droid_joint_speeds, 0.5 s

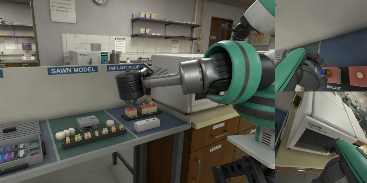R joints 118 35 -76 120 -97 101 -96, 391 -30 333, 0 0 -100, 100 0 0, 96, tips 15 -12 123, 21 106 124, 4 106 125, -13 107 122, -28 104 102. L joints 59 71 -54 100 44 -85 79, 526 443 97, 0 -2 -100, -60 -80 2, 21, tips 15 -29 124, 24 -65 126, 6 -65 125, -10 -41 64, -22 -39 58. Torso joints 278. Base. Camera -468 551 411, 96 -14 -24, -14 -99 2

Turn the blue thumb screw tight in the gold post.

[0.00, 0.00, 0.00, 0.00, 0.00, 0.00, 0.00, 0.00, 0.000, 0.000, 0.000, 0.000, 0.000, 0.000, 0.000, 0.000, 0.000, 0.000, 0.000, 0.000, 0.000, 0.000, 0.000, 0.17, -0.39, -0.03, -0.40, -0.13, -0.68, 0.73, 1.00, 0.000, -0.011, 0.000, 0.000, 0.018, 0.000, 0.000, 0.014, 0.000, 0.000, 0.000, 0.000, 0.000, 0.000, 0.000, -0.001, 0.000, 0.000, 0.000]
